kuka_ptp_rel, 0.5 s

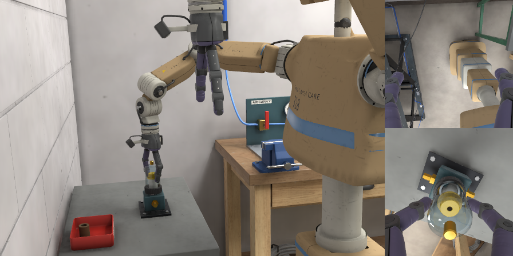R joints 102 43 -135 69 -57 21 -171, 442 -460 980, 0 0 -100, 35 -94 0, 49, tips 0 -32 146, 0 33 147. L joints 153 11 -140 81 -76 64 -131, 394 246 1334, 0 0 -100, 0 -100 0, 126, tips 0 75 146, 0 -74 147. Torso joints 635. Base. Camera 560 1031 1457, -17 -96 -21, -98 18 -4

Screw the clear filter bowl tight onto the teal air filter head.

R: PTP_REL {A1 -1.78, A2 0.67, A3 4.09, A4 -1.00, A5 -2.91, A6 -2.02, A7 14.75}
R: GRIP(28.0)
R: SET_thumb({thumb_x 0.0, thumb_y 31.1, thumb_z -12.6})
R: SET_index({index_x 0.0, index_y -43.3, index_z -21.1})
